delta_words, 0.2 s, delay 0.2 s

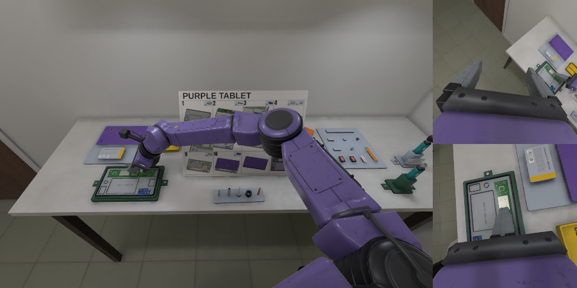R -295 560 421, -64 77 -1, -1 0 100, 0. L -547 249 111, -41 77 49, 77 0 64, 94. Base. Head -26 46. Camera 601, 0 72 70, 100 0 0

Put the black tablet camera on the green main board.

R right 44 up 85 near 11 cw 4 open 31 L right 1 up 1 near 1 tipaway 0 B500500500
